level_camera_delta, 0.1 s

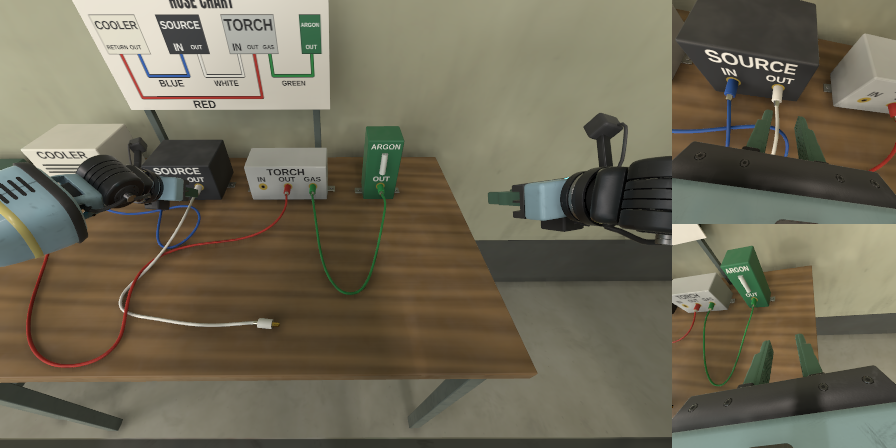R 290 302 357, -16 63 76, 98 1 21, 32. L -376 435 530, 6 70 71, 100 0 -9, 32. Base. Head 0 46. Camera 1381, 0 72 69, 100 0 0

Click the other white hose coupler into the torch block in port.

R500500500500500500500 L518495465500518499500 B500500500
